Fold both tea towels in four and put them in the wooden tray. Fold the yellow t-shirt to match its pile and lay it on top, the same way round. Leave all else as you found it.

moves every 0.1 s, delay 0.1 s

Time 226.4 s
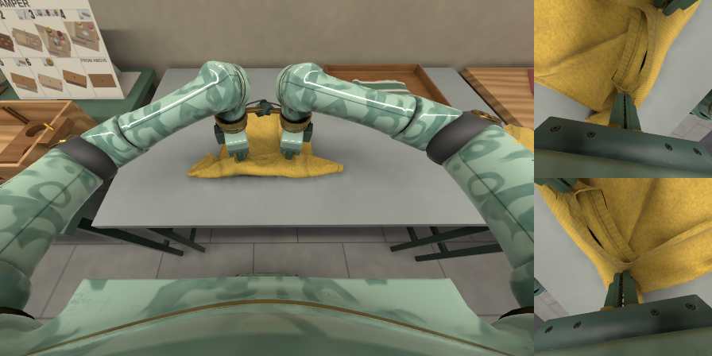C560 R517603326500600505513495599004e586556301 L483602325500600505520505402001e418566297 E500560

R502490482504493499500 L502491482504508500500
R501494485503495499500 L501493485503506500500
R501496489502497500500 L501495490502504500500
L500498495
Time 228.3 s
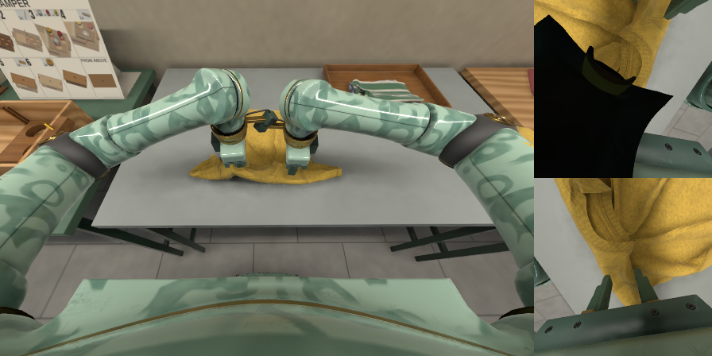C560 R518603319500600510504490599040e589556300 L484599319500600510511510401001e416564297 E500560

R506494500499500503503
R513487501497499506508
R521480502495497510500e529500486
R524476503495496512500e532500483
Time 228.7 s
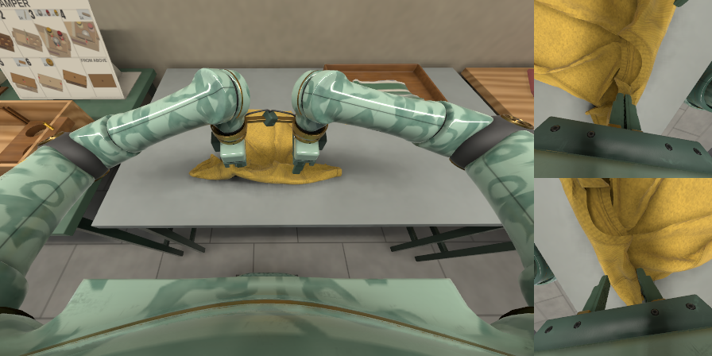C560 R524598320491599505503495600048e597556297 L484599319500600510511510401001e416564297 E500560

R520481503496497510500
R512487502497498506500
R505493500498499503500
R502497500499500501503
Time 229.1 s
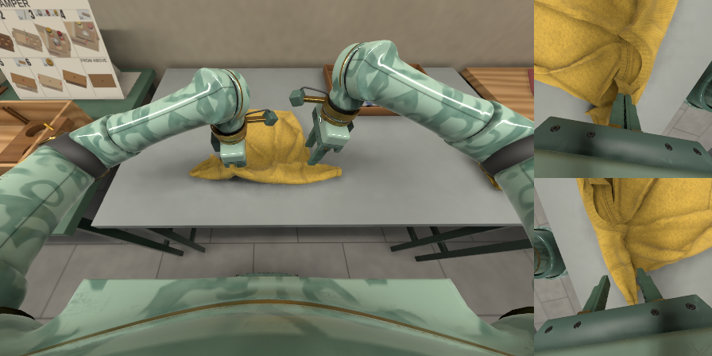C560 R530592321480598501500499600048e605555292 L484598319500600510511510401001e416564297 E500560

hold
hold
hold
hold
L499505498
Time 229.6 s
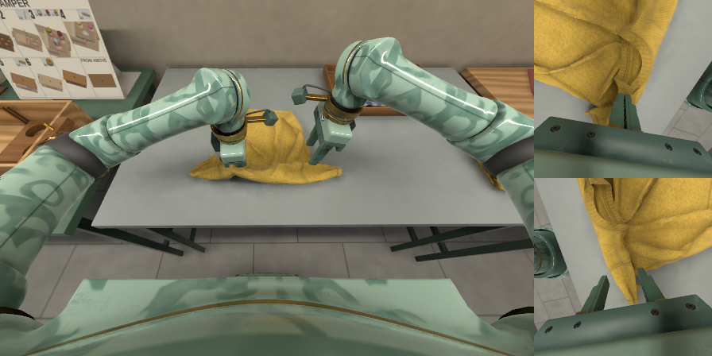C560 R530592321480598500500500600051e605555292 L484598319500600510511510401001e416564297 E500560

L498510496
L498512496
L499512496e500513493
L499512497e501514493
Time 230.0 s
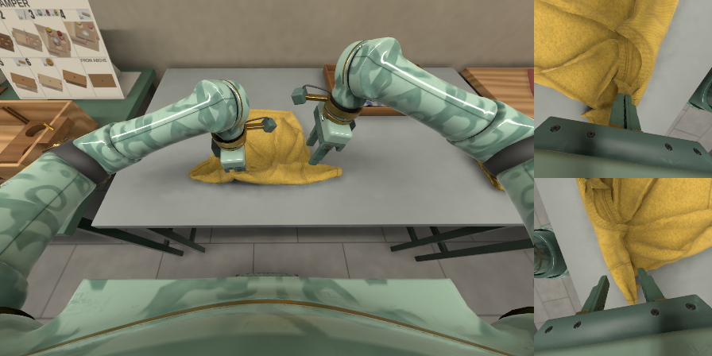C560 R530592321480598500500500600051e605555292 L483604317500600510511510401001e415569294 E500560

L499512498500500500535
L499511498
L500511499
L500506499
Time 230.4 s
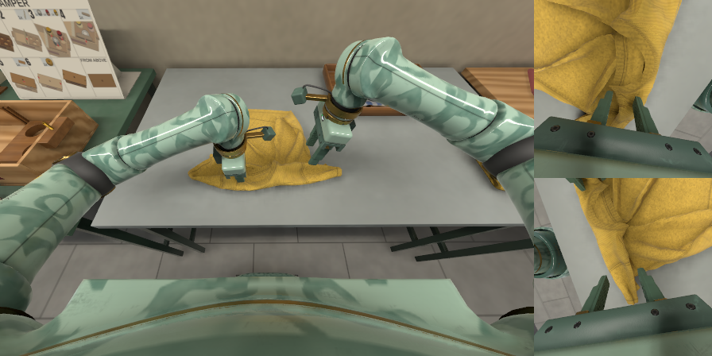C560 R530592321480598500500500600051e605555292 L483609317500600510511510401036e416573291 E500560

L500502499
hold
hold
R505498503501500498497 L496490502501502500500
R510496507503500497500 L491480506501503501503
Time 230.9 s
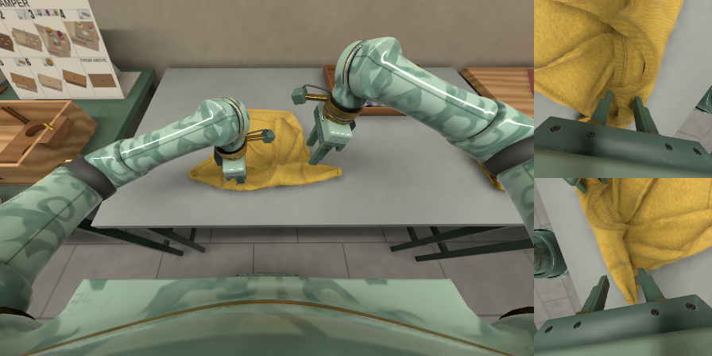C560 R530592321480598500500500600051e605554292 L483609317500600510510510401036e415572292 E500560

R514494511505500496495 L485472509500504501500
R518492514506501495492 L482468512500505500500e487477505
R519492517505501494500 L479471516500505500500e486481502
R518492518505500494500 L478476518501504501500e487485500
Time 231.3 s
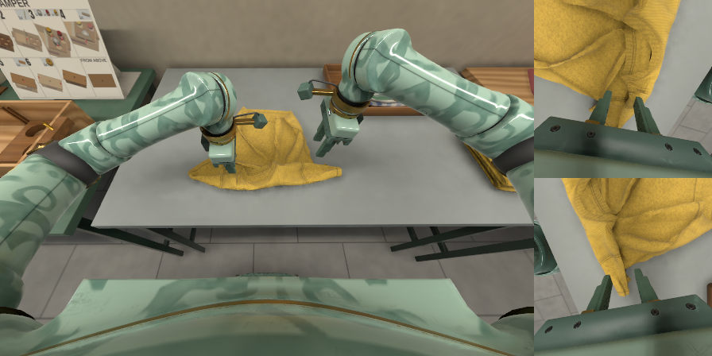C560 R536590326486599507500493600040e607552292 L477598321500599511504511401039e411565294 E500560

R517493519504500495500 L476480520502502501500
R517493519504500496500 L475482522503501500500
R517493520504501497500 L475484525504500500500
R517492521504501497500 L474486528504500500500
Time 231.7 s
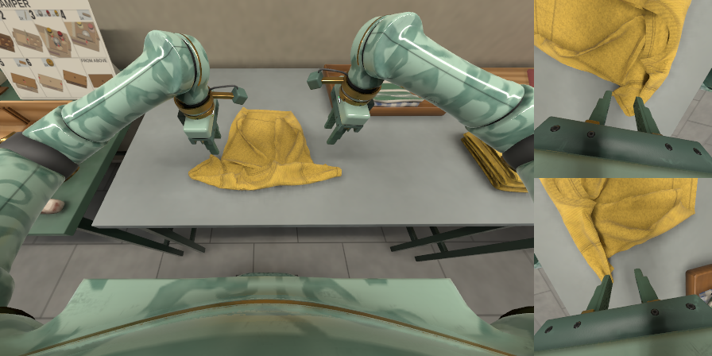C560 R544587335494599514500486599040e608549292 L465588331501599514500514401039e403559293 E500560

R516493522504500496500 L472488530504500500500e494501496
R515494522504500496500 L472491530504500500500e497505497
R511496517 L477495525e500505498
R507497511502501498500 L485498517502500501500
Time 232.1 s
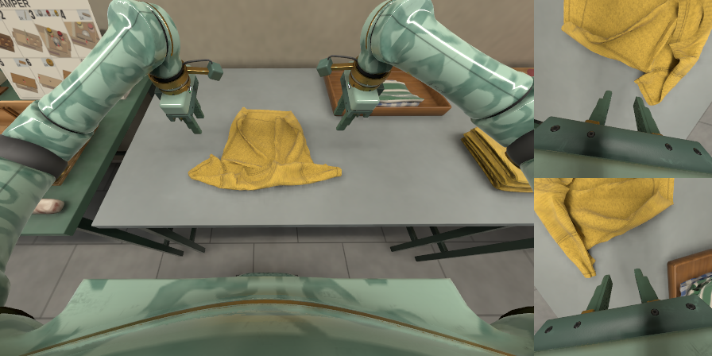C560 R551584345499598519500481598040e608548292 L453583344501598519500519402039e402560291 E500560

R504498505 L493499508
R501499501
hold
hold
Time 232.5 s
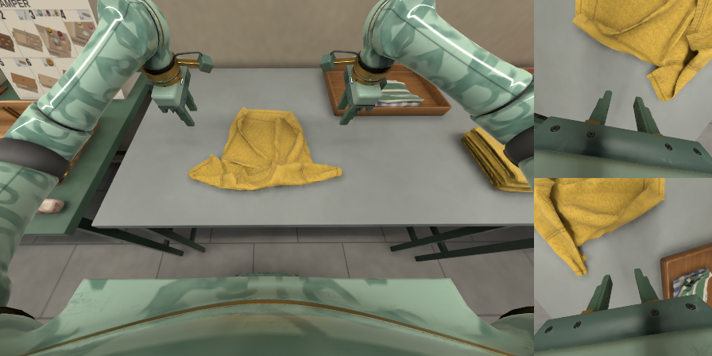C560 R553584347500598520500480598040e607548293 L450583347500598520500520402039e402560291 E500560

hold
B502500500
B506500500
B510500499
B514501499
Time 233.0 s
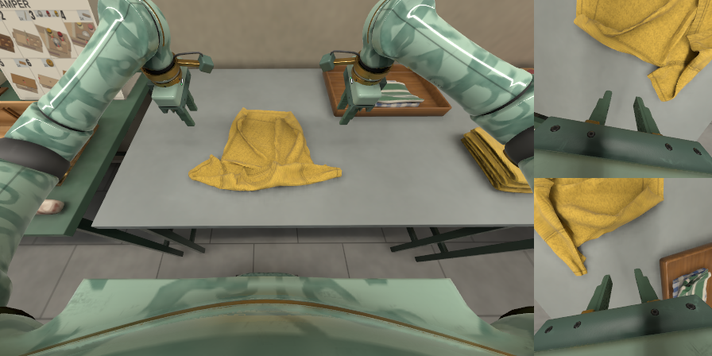C560 R552583348500598520500480598040e607548294 L450583347500598520500520402039e402560292 E500560

B517501499
B519500500
B520500500
B520501499
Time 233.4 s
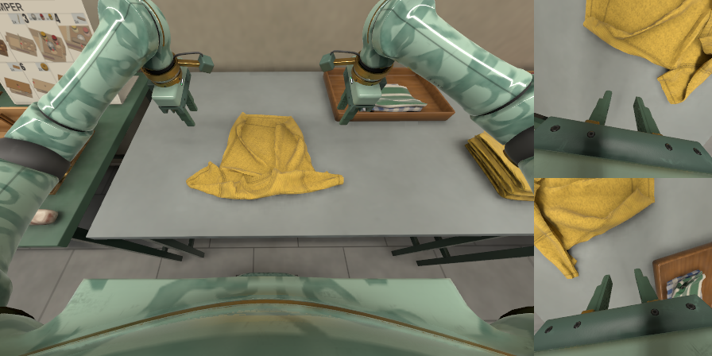C560 R552584347500598520500480598040e607548294 L450583347500598520500520402039e402560292 E500560

B519501499
B517500499
B515500499
B513501499
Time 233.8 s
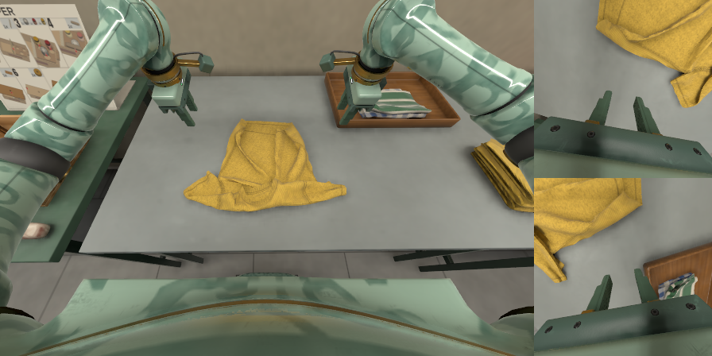C560 R553584347500598520500480598040e608548293 L450584347500598520500520402039e402560291 E500560

B509501500
B505500500
hold
hold
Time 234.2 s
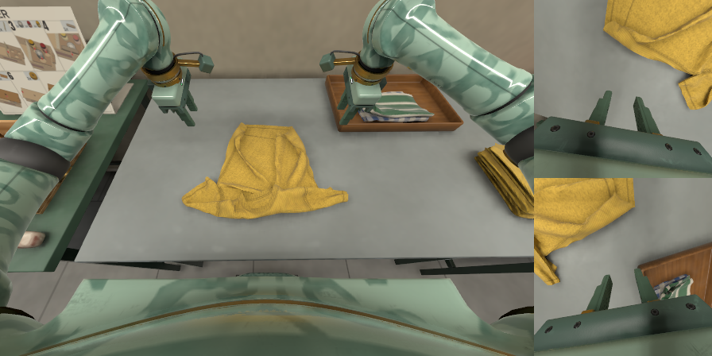C560 R553584347500598520500480598040e608548293 L450584347500598520500520402039e402560291 E500560

hold
hold
hold
hold
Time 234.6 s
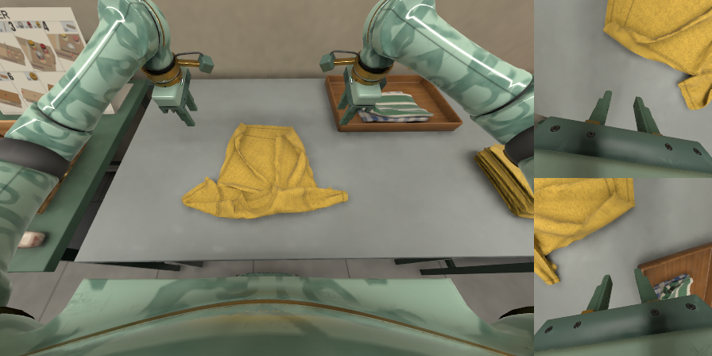C560 R552584347500598520500480598040e607548293 L450583347500598520500520402039e402560291 E500560

R500499498 L505500489499499500500
R500500497499500500500 L511501477497499500497
R500500494498500500500 L515502467496498500500
R500500491497500500500 L518504461495497500500
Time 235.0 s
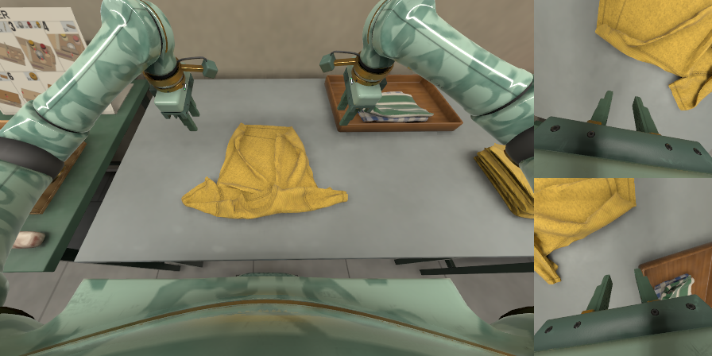C560 R552584347500598519500481598040e608548293 L453584341499598518501518402036e401559291 E500560

R500501488497500500500 L519507459494497499500e496496499
R500502484498499500500 L518510459494497499497e499499500
R500502482498499500500 L517511461494497500500e501500501
R500502480497500500500 L517512462494497500500
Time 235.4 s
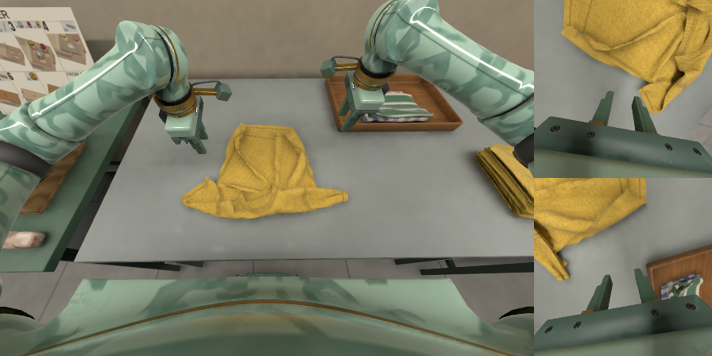C560 R552585340500599515499485599040e610547291 L462588321499600509506510401033e399556291 E500560

R500502478497500500500 L517514463494497499500
R499503476497500501503 L515516465494498499497
R499504475496500502500 L514517467495498499500
R499504473495500503505 L514519468497498500500e507515498
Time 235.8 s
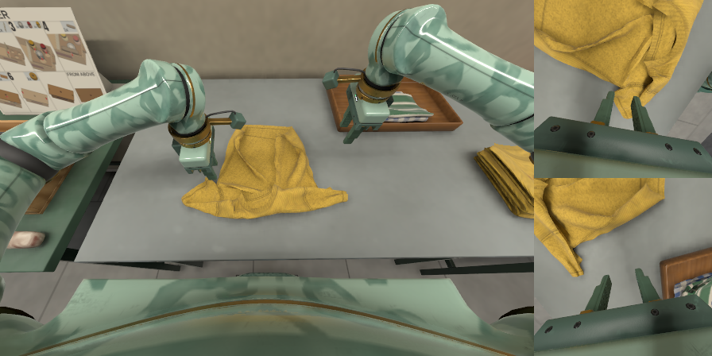C560 R552586330499599510499490599043e614546288 L469596306500600502510502401030e401559291 E500560

R499504468494500505500 L513524470498499500500e509521495
R498505463493499506500 L511527473e508525492
R499505469495499505500 L508523480
R499503479496500504500 L505516488
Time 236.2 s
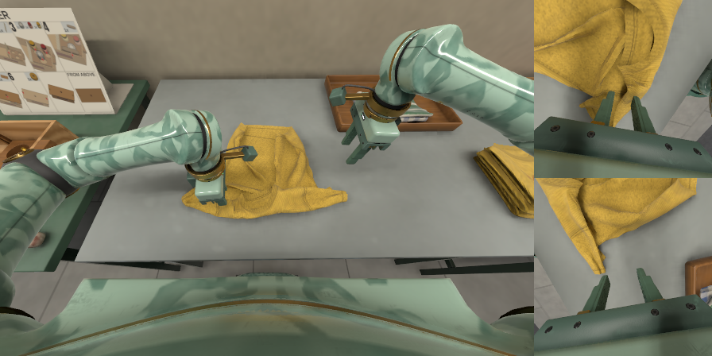C560 R552588317492600503499497600048e619547283 L474606296500600500511500401030e403567289 E500560

R499501489 L502508494
R500500496499500500503
hold
R500500500
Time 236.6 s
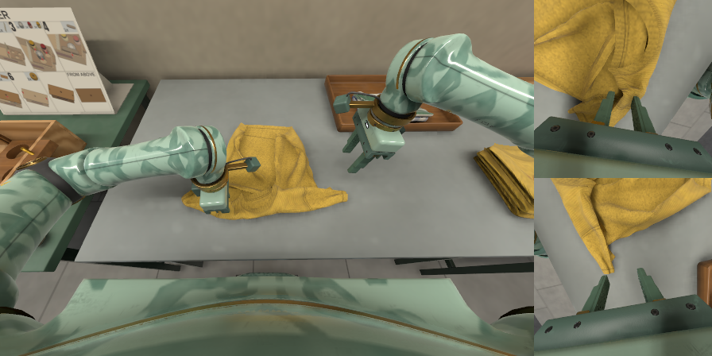C560 R552589313490600500499500600051e621547281 L475609294500600500511500401030e405570287 E500560

hold
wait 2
L500502500
L501505501
L502507501
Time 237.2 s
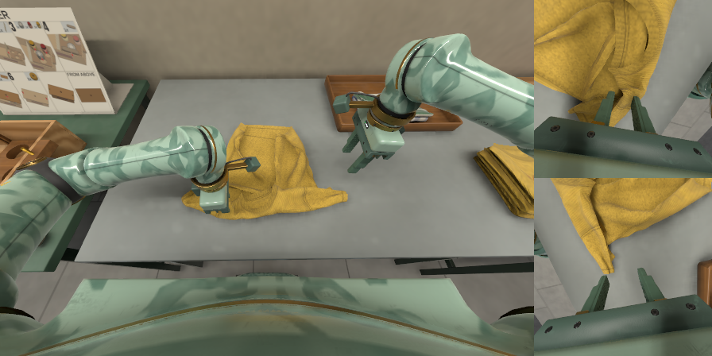C560 R552589313490600500499500600051e621547281 L475610294500600500511500401030e405571287 E500560

L502507501
L501506500
L501504500
L500502500
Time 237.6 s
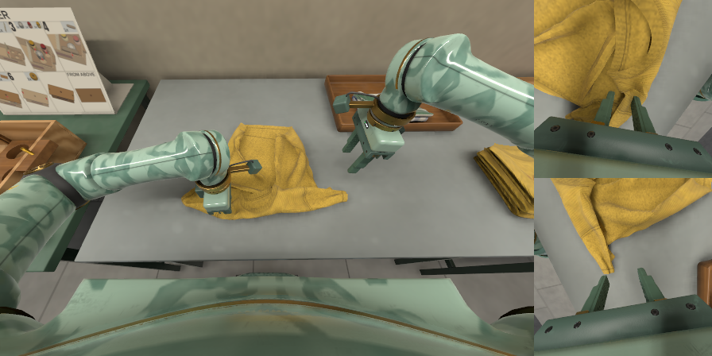C560 R552589313490600500499500600051e621547281 L475612294500600500511500401030e405573286 E500560

hold
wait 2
L500500499500500500494
hold
hold
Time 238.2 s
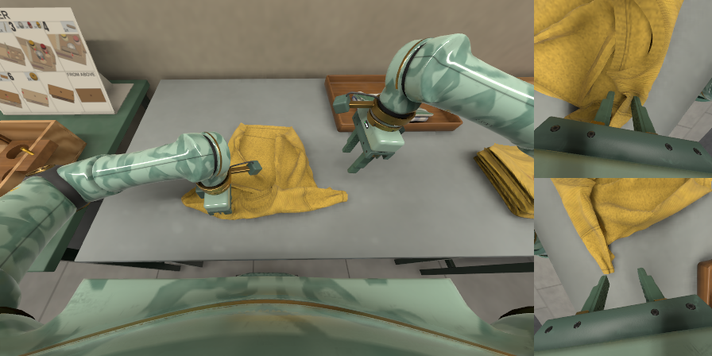C560 R552589313490600500499500600051e621547281 L475613294500600500511500401030e405574286 E500560

L500499500
hold
hold
L500500499500500500492
hold
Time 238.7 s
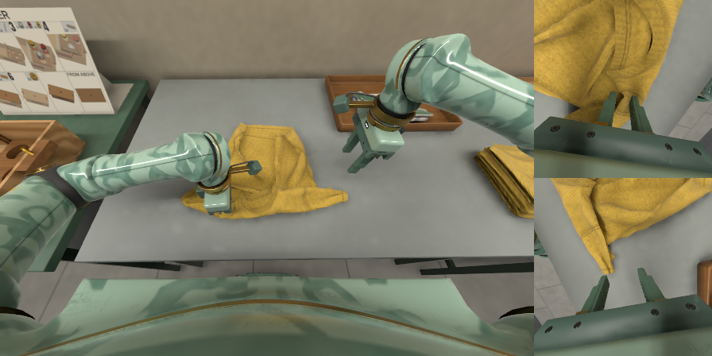C560 R552589313490600500499500600051e621547281 L475613294500600500511500401024e405574286 E500560

L500499499
hold
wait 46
L500500500500500500493
hold
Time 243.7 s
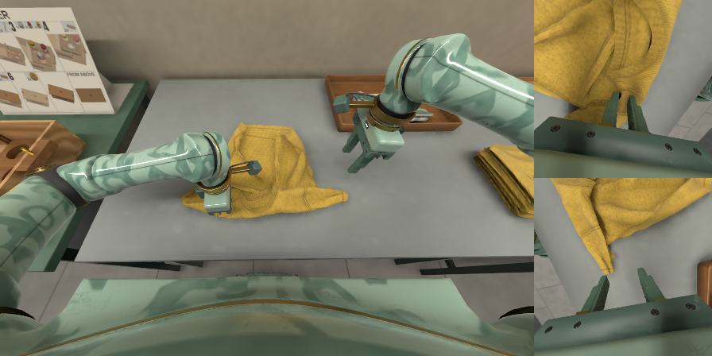C560 R552589313490600500499500600051e621547281 L475613294500600500511500401016e405573286 E500560

L500499499500500500497
hold
L500499500500500500506
L500500500
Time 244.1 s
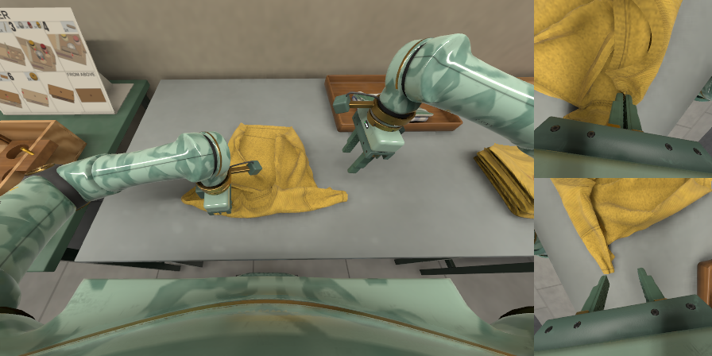C560 R552589313490600500499500600051e621547281 L475613294500600500511500401003e405573286 E500560

hold
hold
L500499499500500500495
hold
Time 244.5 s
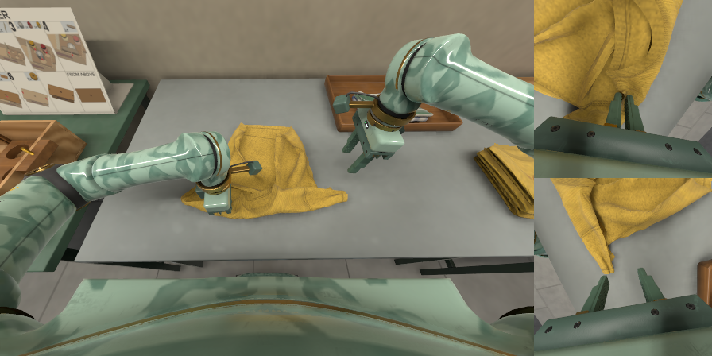C560 R552589313490600500499500600051e621547281 L475613294500600500511500401008e405573286 E500560

hold
hold
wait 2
L500492500
L500484501
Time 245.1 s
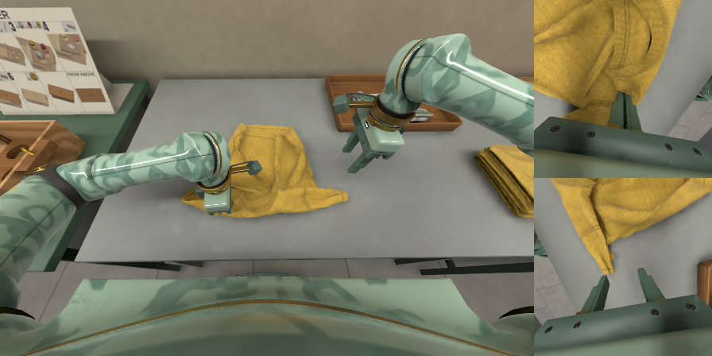C560 R552589313490600500499500600051e621547281 L475612294500600500511500401002e405573286 E500560

L500476502
L501470502e501477514
L501468502
L501469503
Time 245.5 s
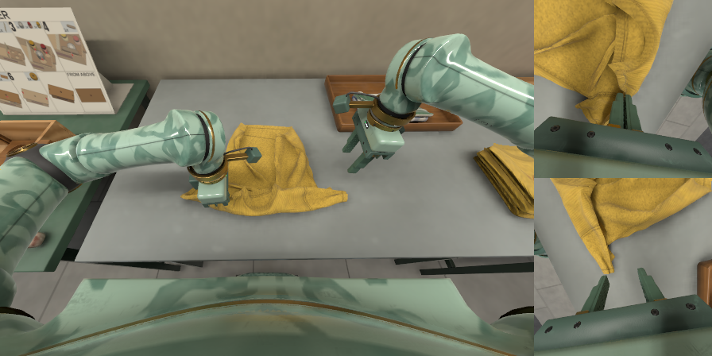C560 R552589313490600500499500600051e621547281 L476601295500600500511500401002e405565291 E500560

L502469505500501498500
L503469505500502496500
L503469506500502496500e499483505
L504469507500502496500
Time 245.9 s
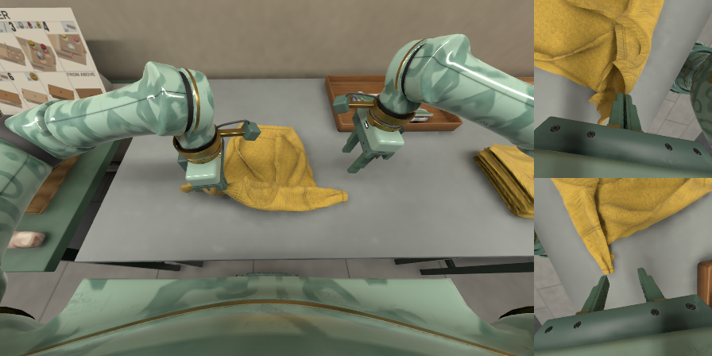C560 R552589313490600500499500600051e621547281 L477585298505600500509500400002e405552296 E500560

L506470508500503495500
L506470509501503495500
L506470510501502495500
L507470511500502495500e505487505
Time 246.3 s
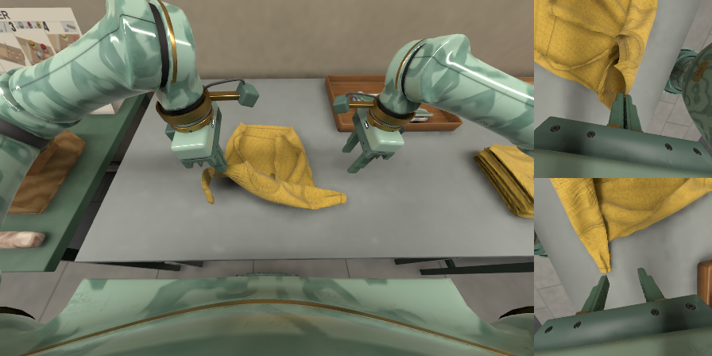C560 R552589313490600500499500600051e621547281 L479572302512599501505500400002e405544298 E500560

L507470512500503495500
L507472512500502495500
L506478509501501496500
L504486505501501497500
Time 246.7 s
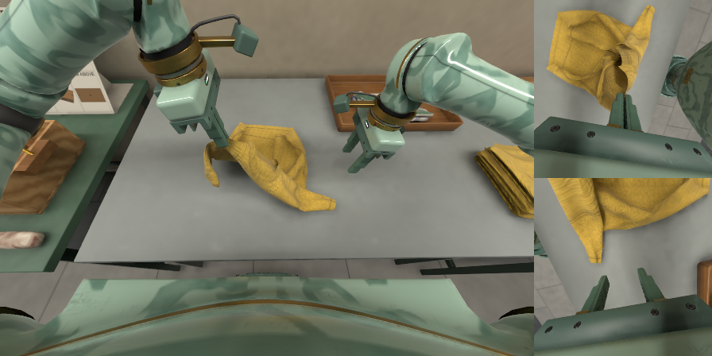C560 R552589313490600500499500600051e621547281 L482561306518598500502500400002e407539299 E500560

L502493503500501499500
hold
hold
hold
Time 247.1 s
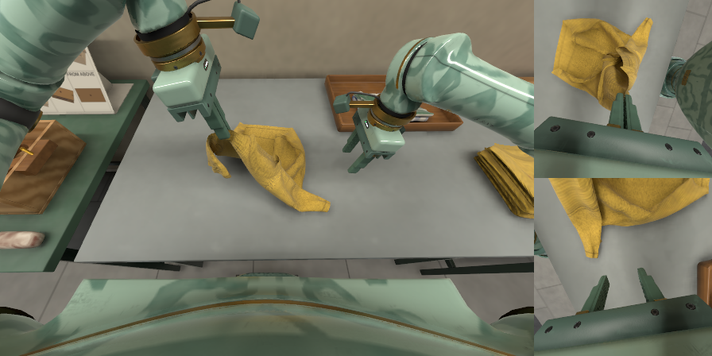C560 R552589313490600500499500600051e621547281 L483558307520598500501500400002e408537300 E500560

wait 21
R494499498500500504500 L501495500500500499500
R488499497500500508500 L501491500501500498500
R483498495500500512500 L501488500501500497500
R478497494500500515500 L502485501501500496500
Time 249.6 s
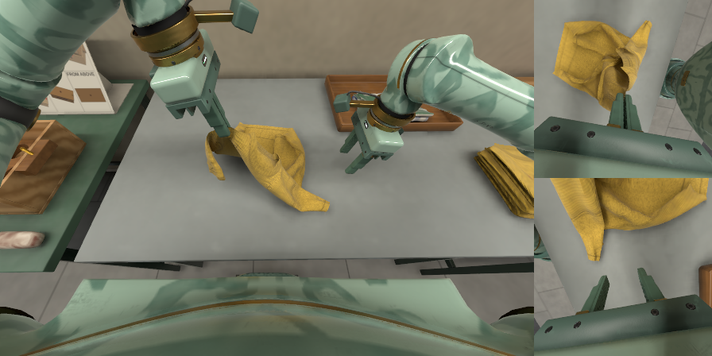C560 R548588312482598500499500600051e621550279 L483556307522598501501501400002e407536300 E500560

R477497494500500516500 L502483501501500496500
R477498494500500516500 L502483501502500496500e501497500
R476498493500500516500e500518491 L502484501502500496500
R476497493500500516500 L502484501501500496500
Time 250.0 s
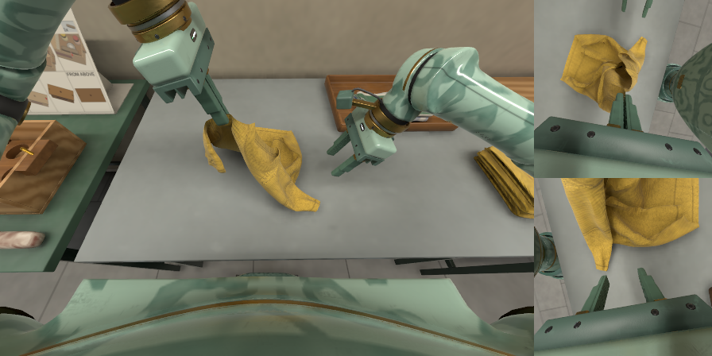C560 R540588310462593499499500600051e622554277 L484550308527596503501502400002e407534300 E500560

R477497494500500516500 L502483501501500496500
R478496494501500515500 L502484501501500496500
R483497495501500512500 L502488500501500497500
R489498497500500508500 L501491500501500498500
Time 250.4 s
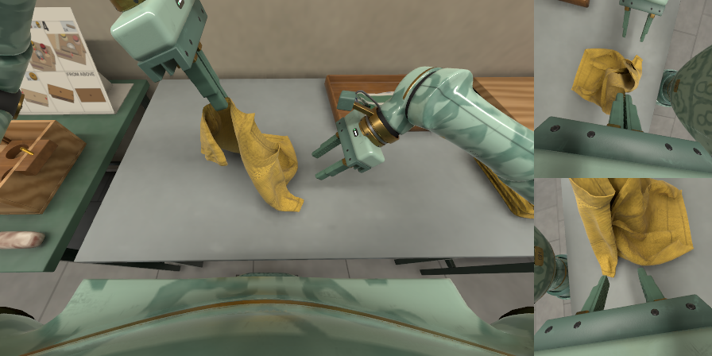C560 R528586307440580500499500600051e622563272 L485542309533594504501504400002e407531300 E500560

hold
R499499499500500501500
hold
hold
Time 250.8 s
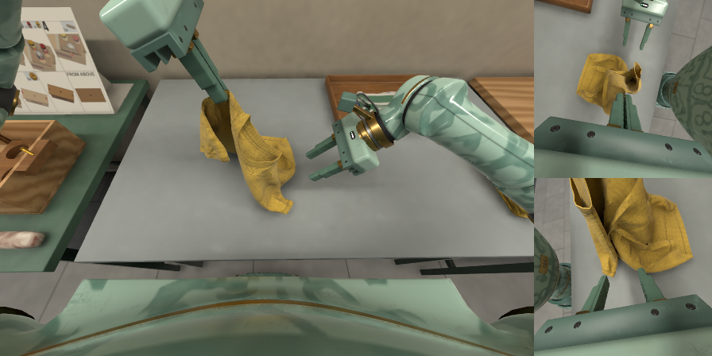C560 R527586306436577499499500600051e622564271 L485541309534594505501505400002e407531300 E500560

hold
hold
hold
hold
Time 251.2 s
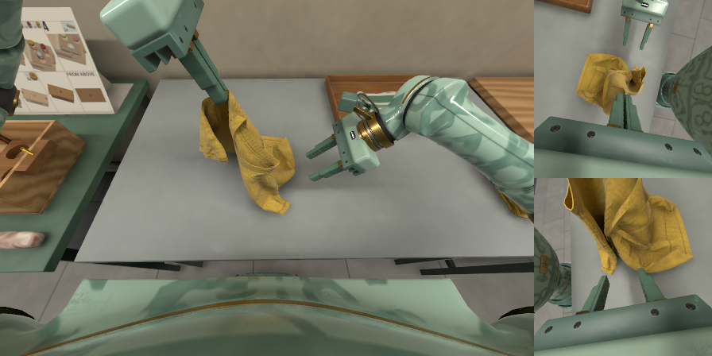C560 R527586306436577499499500600051e622564271 L485541309534594505502505400002e407531300 E500560

hold
hold
hold
hold
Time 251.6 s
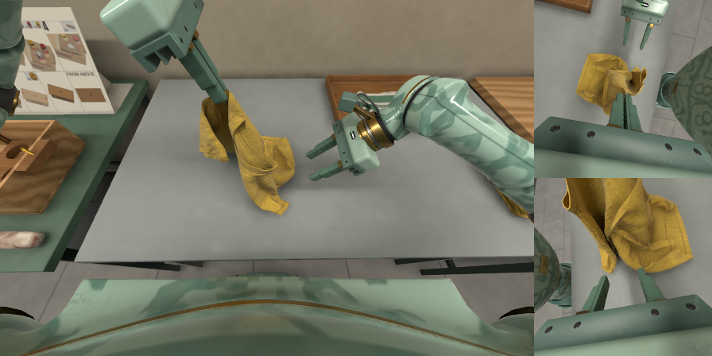C560 R527586306436577500499500600051e622564271 L485541309534594505502505400002e407531300 E500560

hold
hold
hold
hold
hold
